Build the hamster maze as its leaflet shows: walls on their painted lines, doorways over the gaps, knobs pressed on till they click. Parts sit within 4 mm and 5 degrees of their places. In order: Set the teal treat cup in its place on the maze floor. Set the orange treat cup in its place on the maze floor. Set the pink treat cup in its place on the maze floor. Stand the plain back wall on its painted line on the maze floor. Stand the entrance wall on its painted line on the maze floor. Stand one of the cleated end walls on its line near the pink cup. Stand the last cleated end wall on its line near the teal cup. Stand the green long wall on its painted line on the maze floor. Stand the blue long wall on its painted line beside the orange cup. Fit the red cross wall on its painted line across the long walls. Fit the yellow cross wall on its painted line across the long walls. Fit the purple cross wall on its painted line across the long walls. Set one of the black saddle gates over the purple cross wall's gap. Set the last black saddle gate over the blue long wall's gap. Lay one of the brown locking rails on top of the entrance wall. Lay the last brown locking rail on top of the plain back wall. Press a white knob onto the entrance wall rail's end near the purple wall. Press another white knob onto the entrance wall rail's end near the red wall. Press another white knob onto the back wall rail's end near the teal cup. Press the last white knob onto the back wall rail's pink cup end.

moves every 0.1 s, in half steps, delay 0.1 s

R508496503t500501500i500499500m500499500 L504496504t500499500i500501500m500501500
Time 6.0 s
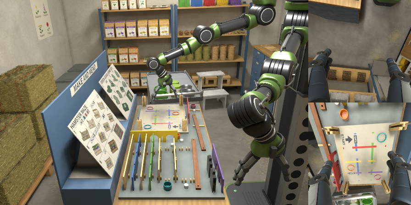C524 R513658620501600500400501500126t500425646i512574647m488574647e572565635 L577633399500600500600500500126t500575645i512426647m488426647e611574470

R506498497499496501500t500509500i500491500m500491500 L500500508501504504500t500491500i500509500m500509500
R502500490496490504500t500512500i500488500m500488500 L493506513504508510500t500488500i500512500m500512500
R495502472493480510500t500511500i500489500m500489500 L481516526511520523500t500489500i500511500m500511500
R487502452487466515500t500510499i500490499m500490499 L465526539517534536500t500489500i500511500m500511500
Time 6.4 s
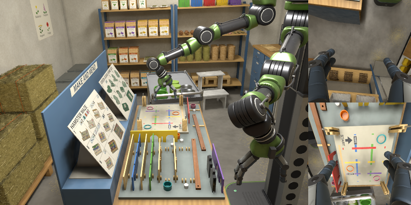C524 R512659617499600498400498494109t500436646i512562647m488562647e572566634 L575635401495600503600506496110t500564646i512437647m488437647e612578471

R482504432484452521500t500511500i500489500m500489500 L457528554521548549500t500489500i500511500m500511500
R484504416481440523500t500511500i500489500m500489500 L456524567521558554500t500489500i500511500m500511500
R486504401479428525500t500512500i500488500m500488500e534564457 L462514577517566558500t500489500i500511500m500511500
R492500381478414526500t500511500i500489500m500489500e544578453 L471502588511572561500t500489500i500511500m500511500
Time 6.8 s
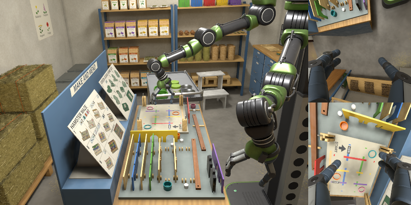C524 R507660602489598485409483462084t500449646i512550647m488550647e575569627 L566639412468592521587537467085t500552646i512450647m488450647e618594477

R504500367478400529500t500511500i500489500m500489500e550582445 L482492600504578562500t500489500i500511500m500511500
R517492358481386532500t500511500i500488500m500488500 L494480610497582561500t500489500i500511500m500511500
R533490357485376531500t500503500i500498500m500498500 L507472615490584559500t500489500i500512500m500512500
R549488360494370528500t500515497i500488498m500488498 L521466618483582558500t500488500i500512500m500512500
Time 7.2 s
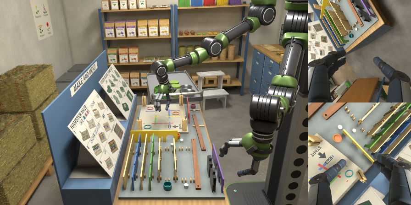C524 R508660580488594467446466423061t500460646i512538647m488538647e582581620 L563638428453579539549560437062t500540646i512461647m488461647e625607485

R560484372499366525500t500504500i500496500m500496500 L532462621476582556500t500488500i500512500m500512500
R570486387508368526500t500515497i500487498m500487498 L542458626469580554500t500487500i500513500m500513500
R572484407515372524500t500497501i500501501m500501501 L549452630463578551500t500487500i500513500m500513500
R573484426522380523500t500497501 L553448635459576550500t500488500i500513500m500513500
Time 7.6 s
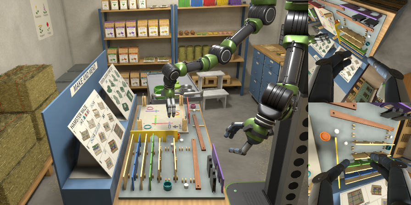C524 R518658558503593463524464410042t500471644i512530646m488530646e592590610 L568631449451571551492554417034t500526646i512475647m488475647e636621499

R567480443526390522500 L554446630456570547500t500491497i500507498m500507498
R559480458528402521500 L554450622455564543500t500497499i500503499m500503499
R548480469528416521500 L548456603459552536500t500491497i500507498m500507498
R537482478525432518500 L536466576471538525500t500481492i500516495m500516495
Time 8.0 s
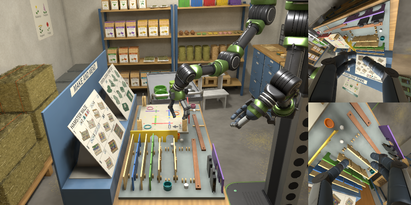C524 R530654547508599486583485446051t500465646i512534647m488534647e606600603 L578621474453573551442518421013t500515644i512485646m488485646e648632518

R529482487522446515500 L521476549483524516500t500500501i500500501m500501500
R519486491515464510500 L512488524i500496502m500496502
R513492496511478506500 Lt500511505
R507494499
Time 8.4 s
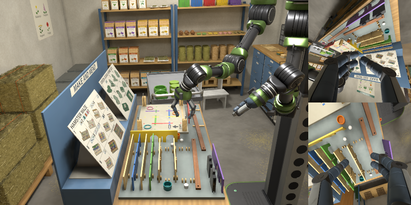C524 R534652545503600498595496468051t500465646i512534647m488534647e610602602 L581619480453573549433507426008t500512644i512487646m488488646e651633522

R504496502501496501500 Li500499500
hold
hold
hold
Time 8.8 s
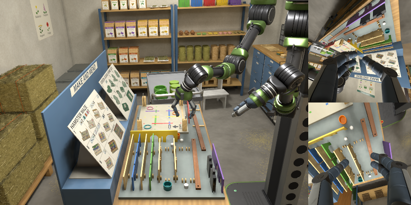C524 R534652545502600499596498471051t500465646i512534647m488534647e611603602 L581619480454573550433508426013t500515645i512486646m488486647e651633522

hold
R504498502 L503498503
R506496503 L504496504
hold
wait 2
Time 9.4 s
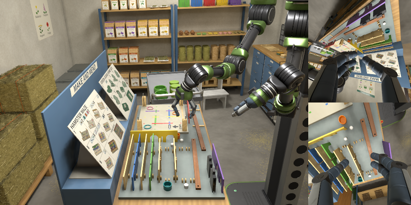C524 R535651545502600499596498471051t500465646i512534647m488534647e611603602 L581618480454573550433508426013t500515645i512486646m488486647e651633522

hold
B501503500
B504511500
B508521500
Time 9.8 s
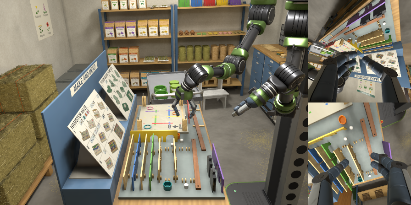C524 R535651545502600499596497471051t500465646i512534647m488534647e611603601 L581618480453573550433508426013t500515645i512486646m488485647e651633521

B511529500
R499502493 B514537500
B516544500
B518549500
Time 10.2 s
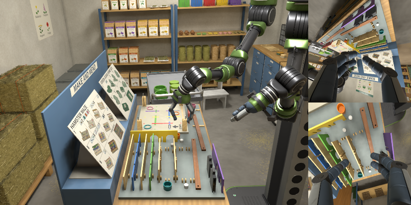C524 R528651529502600499596497471051t500465646i512534647m488534647e605603585 L574618463454573550433508426013t500515645i512486646m488485647e644633505

B519553500
B520555501
B520556501
B520554500
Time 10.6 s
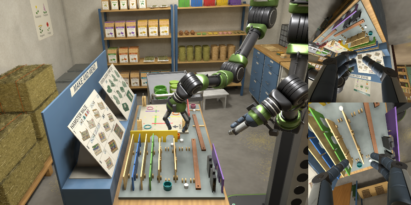C524 R521651508502600499596498471051t500465646i512534647m488534647e599603567 L568618442453573550433508426013t500515645i512486646m488485647e638633487

B519552500
B518548500
B516543500
B514536500
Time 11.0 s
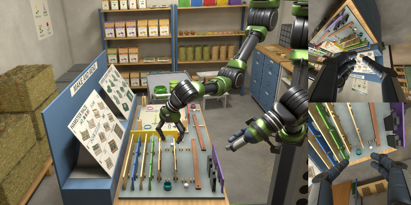C524 R513652486502600499596497471051t500465646i512534647m488534647e591604545 L559619420454573550433508426013t500515645i512486646m488485647e630633465

B510528500
B507520500
B504510500
hold
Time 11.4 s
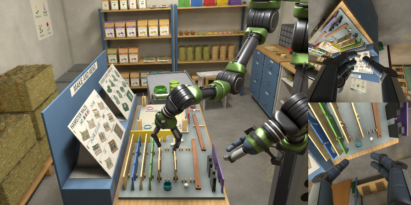C524 R509652474502600499596497471051t500465646i512534647m488534647e586604533 L555619409454573550433508426013t500515646i512486646m488485647e626633452

hold
hold
hold
hold
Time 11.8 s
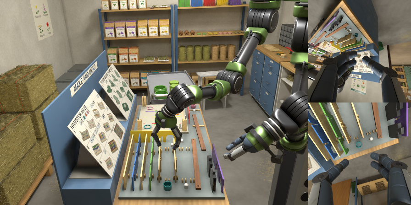C524 R509651476502600499596497471051t500465646i512534647m488534647e586604532 L556618411453573550433507426013t500515646i512486646m488485647e625633452

hold
hold
hold
hold
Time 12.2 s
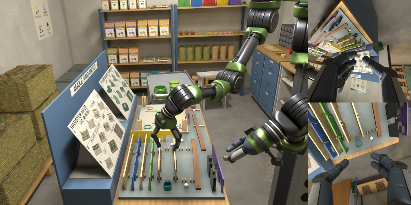C524 R509652474502600499596498471051t500465646i512534647m488534647e586603531 L555619409453573550433508426013t500515646i512486646m488485647e625633451

hold
R503506503e497502497 L503506503e497506497
R503518500e497516497 L503520500e497520497
R503536500e497534497 L501536499e497536497
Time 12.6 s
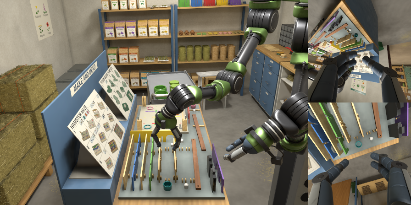C524 R509653475502600499596497471051t500465646i512534647m488534647e586605532 L555620410453573550433508426013t500515646i512486646m488485647e625634452

R503550500e499544499 L501550501e500548500
R501562501e499550499 L501560501e503552506
R503558503e499548499 L503558503e503552506
R503552503e499548499 L503552503e501550501
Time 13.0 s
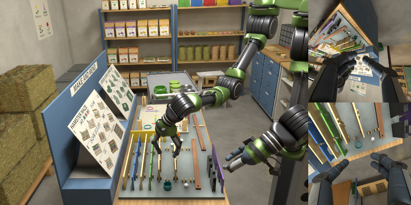C524 R509662475502600499596497471051t500465646i512534647m488534647e586611531 L555629409454573550433508426013t500515646i512486646m488485647e625641452

R503546503e499546499 L503546503e499550499
R503546503e499546499 L503546503e499550499
R503544503e499546499 L503546503e497548497
R503546503e499546499 L503546503e499548499
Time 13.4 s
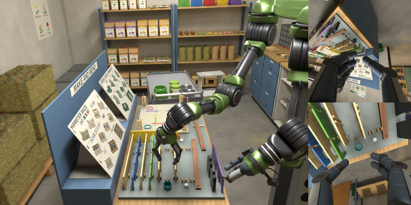C524 R509672475502600499596498471051t500465646i512534647m488534647e586622532 L555639410453573550433508426013t500515646i512486646m488485647e626652452

R503546503e497546497 L503546503e499548499
R503546503e497546497 L503546503e499548499
R501544501e497546497 L503544503e497548497
R501534501e497546497 L501536501e493548490
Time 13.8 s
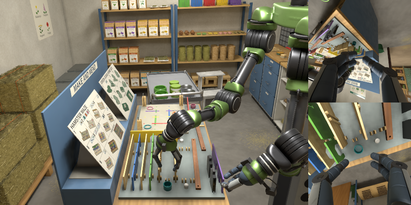C524 R509680475502600499596497471051t500465646i512534647m488534647e586631532 L555647410453573550433508426013t500515646i512486646m488485647e626661452

R501520501e497530497 L501520501e493532490
hold
hold
hold
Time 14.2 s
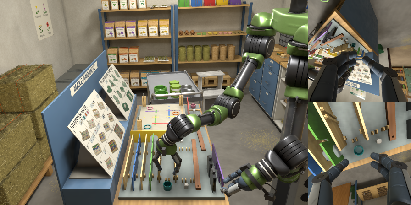C524 R509683475502600499596497471051t500465646i512534647m488534647e586635531 L555650409453573550433508426013t500515646i512486646m488485647e625665451

hold
R503500503
hold
R501506501
R499514501
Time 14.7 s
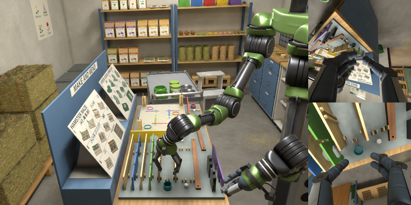C524 R509683475502600499596497471051t500465646i512534647m488534647e586635531 L555650410453573550433508426013t500515646i512486646m488485647e625665451

R499534501
R500554503
R501558501
R503546503500500500500
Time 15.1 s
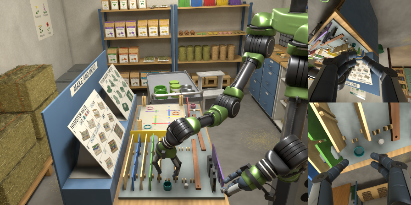C524 R509690475503600499596497471051t500465646i512534647m488534647e585635531 L555650410453573550433508426013t500515646i512486646m488485647e625665451

R501526501
R503514503
hold
R503502503
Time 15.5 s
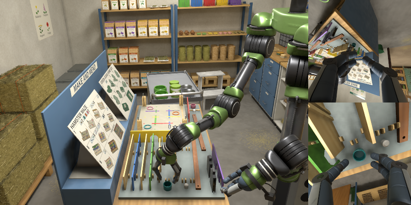C524 R508695475503600499596497471051t500465646i512534647m488534647e585635531 L555650410453573550433508426013t500515646i512486646m488485647e625665451

hold
hold
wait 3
R501506501
R500516503
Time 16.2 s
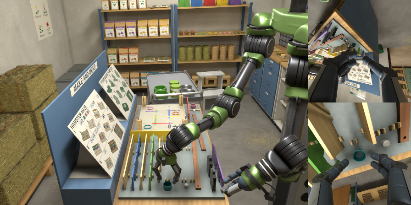C524 R508696475503600499596497471051t500465646i512534647m488534647e585635531 L555650410453573550433508426013t500515646i512486646m488485647e625665451

R500532503
R500542503
R503542503
R503532503
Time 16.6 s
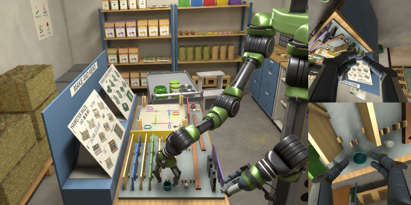C524 R508701475503600499596497471051t500465646i512534647m488534647e585634531 L555650410453573550433508426013t500515646i512486646m488485647e625665451

R503518503
hold
hold
hold
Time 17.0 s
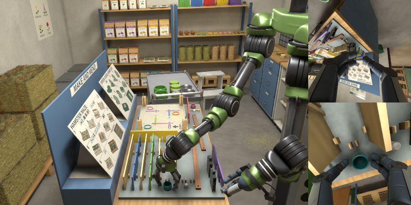C524 R508705475502600499596497471051t500465646i512534647m488534647e584633530 L555650410453573550433508426013t500515646i512486646m488485647e625665451

Rt500505500i500495500m500495500
Rt500512500i500487500m500487500
Rt500512500
Rt500504499i500497499m500497499
Rt500506498i500495498m500495498
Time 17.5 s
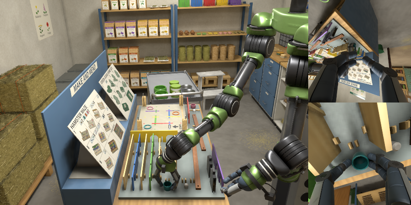C524 R508705475503600499596497471032t500475646i512524647m488524647e584633530 L555650410453573550433508426013t500515646i512486646m488485647e625665451

Rt500510496i500493497m500493497
Rt500511497i500491498m500491498
R503500503
hold
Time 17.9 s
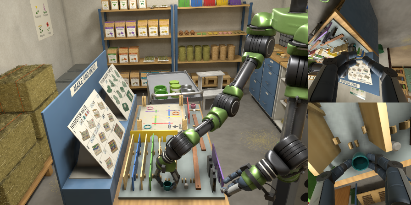C524 R508705475503600499596497471030t500476645i512524646m488524646e584633530 L555650410453573550433508426013t500515646i512486646m488485647e625665451

hold
hold
R503484503
R503466503
R501436501
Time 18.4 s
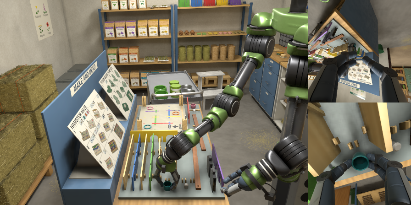C524 R508705475503600499596497471030t500476645i512524646m488524646e584633530 L555650410453573550433508426013t500515646i512486646m488485647e625665451

R501410504
R500390514
R498384532500502500500
R493400562500504500500
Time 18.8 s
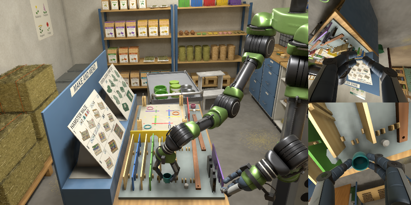C524 R508691475502600499596498471030t500476645i512524646m488524646e585635532 L555650410453573550433508426013t500515646i512486646m488485647e625665451

R484422594501506499500
R479452627501506499500
R476476646501508499500
R474492656500508500500
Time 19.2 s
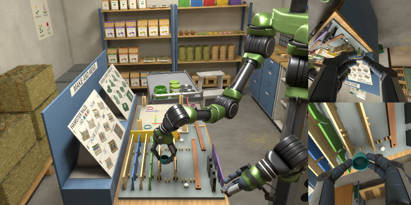C524 R505676489502600499595498468030t500476645i512524646m488524646e585640539 L555650409453573550433508426013t500515646i512486646m488485647e625665451

R473498658500508500500
R474500659500508500500
R476500658501508499500
R474498659500510500500
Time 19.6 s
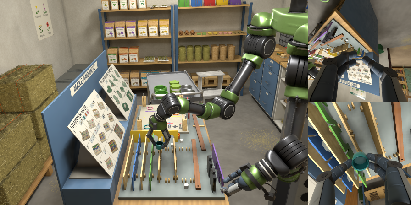C524 R499675520502600499593497463030t500476645i512524646m488524646e586649556 L555650410453573550433508426013t500515646i512486646m488485647e625665451

R473498658500510500500
R474498659500508500500
R474498659501508501500
R474500659501508501500
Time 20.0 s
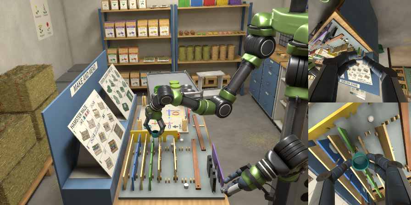C524 R494675548503600498591497458030t500476645i512524646m488524646e585651567 L555650410453573550433508426013t500515646i512486646m488485647e625665451

R474500659503508500500
R473498658501508499500
R473498658500508500500
R474498659500510500500
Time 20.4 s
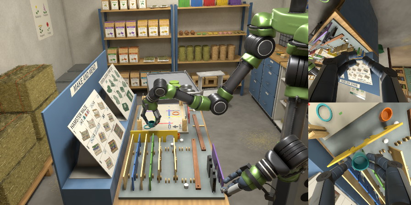C524 R488675576503600499588497453030t500476645i512524646m488524646e582651578 L555650410453573550433508426013t500515646i512486646m488485647e625665451

R474502656501510501500
R476510644501508501500
R481526625501506501500
R486548593
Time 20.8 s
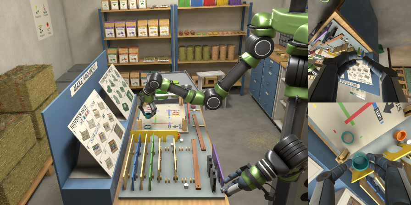C524 R483677603503600498586497449030t500476645i512524646m488524646e578648588 L555650410453573550433508426013t500515646i512486646m488485647e625665451

R491570561501504501500
R498584530
R502582511
R504564502
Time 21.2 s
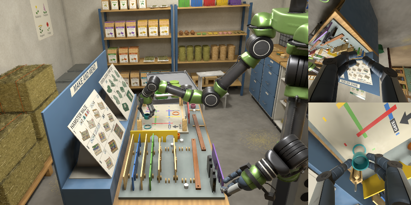C524 R481689613503600499585497447030t500476645i512524646m488524646e579648591 L555650410453573550433508426013t500515646i512486646m488485647e625665451

R503542500
R500524500
hold
hold
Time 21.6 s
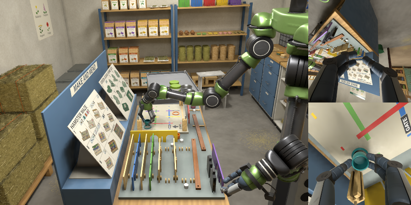C524 R481697613502600499585497447030t500476645i512524646m488524646e580649591 L555650410453573550433508426013t500515646i512486646m488485647e625665451

R503500500
hold
hold
R501498501
hold
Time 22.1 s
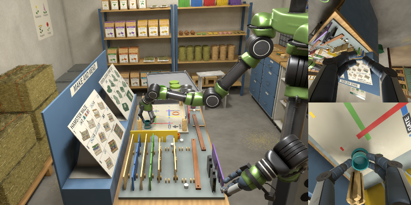C524 R481697613502600499585497447030t500476645i512524646m488524646e580649591 L555650410453573550433508426013t500515646i512486646m488485647e625665451

hold
hold
hold
R501498499
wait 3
R501506499503500500500
R503514497506500500500
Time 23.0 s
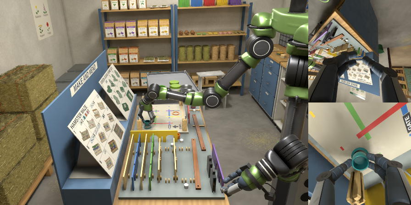C524 R481697613502600499585497447030t500476645i512524646m488524646e580649591 L555650410453573550433508426013t500515646i512486646m488485647e625665451

R503522497
R504522499504500502500
hold
hold
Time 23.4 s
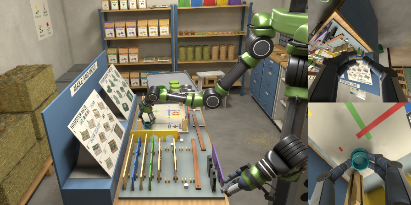C524 R481701612502600502585499447030t500476645i512524646m488524646e581649590 L555650410453573550433508426013t500515646i512486646m488485647e625665451

R501500501
R501500501
hold
hold
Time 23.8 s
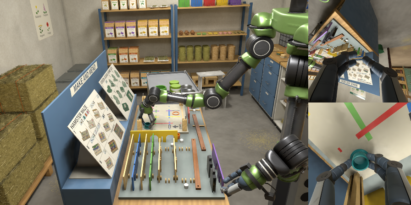C524 R481701612502600502585500447030t500476645i512524646m488524646e581650590 L555650410453573550433508426013t500515646i512486646m488485647e625665451

hold
Rt500504499i500496499m500496499
R501498501t500499500i500499500m500499500
Rt500498500i500502500m500502500
Rt500498500i500503500m500503500
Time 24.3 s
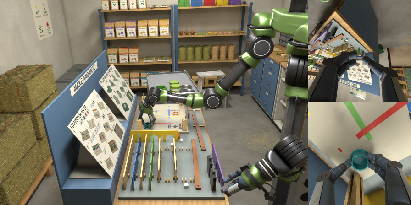C524 R481701612502600502585500447033t500474645i512524646m488524646e581650590 L555650410453573550433508426013t500515646i512486646m488485647e625665451

Rt500497500i500504500m500504500
R503498500t500492500i500508500m500508500
hold
Rt500494500i500506500m500506500
